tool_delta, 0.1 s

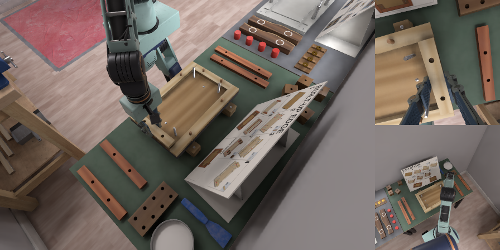R -149 603 331, 0 100 0, -66 0 -75, 31. Base. Camera 706, -4 87 49, 100 5 0

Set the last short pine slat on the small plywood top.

R500500499500500500469 B500500500
